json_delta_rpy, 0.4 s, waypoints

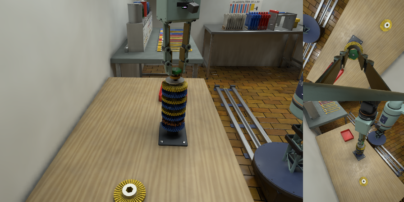R 836 299 311, 0 0 -100, 90 44 0, 41. Camera 876 1003 561, 6 -87 -49, -100 -6 -2

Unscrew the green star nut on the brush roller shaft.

{"arm": {"rotation": {"roll": 0.0, "pitch": 0.0, "yaw": 38.1}, "grip": 0.16}}
